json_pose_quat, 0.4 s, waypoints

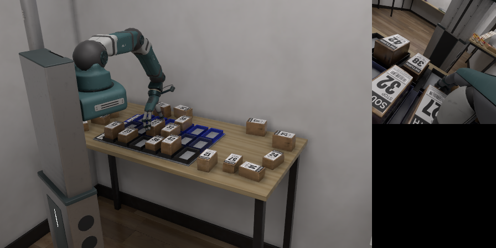R 469 243 70, 7 -21 -98, -95 -30 0, 96, tips 16 -14 123, 21 107 123, 4 107 125. Base. Camera -513 -1248 851, 57 72 -40, 78 -63 -3
{"arm": {"position": [0.469, 0.243, 0.070], "rotation": [0.066, 0.801, -0.588, 0.090], "gripper": 0.096, "thumb": [0.016, -0.014, 0.123], "index": [0.021, 0.107, 0.123], "middle": [0.004, 0.107, 0.125]}, "base": [0.000, 0.000, 0.000]}

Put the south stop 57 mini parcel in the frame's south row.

{"arm": {"position": [0.471, 0.229, 0.110], "rotation": [0.049, 0.767, -0.629, 0.119], "thumb": [0.016, -0.018, 0.120], "index": [0.021, 0.113, 0.119], "middle": [0.004, 0.114, 0.121]}}
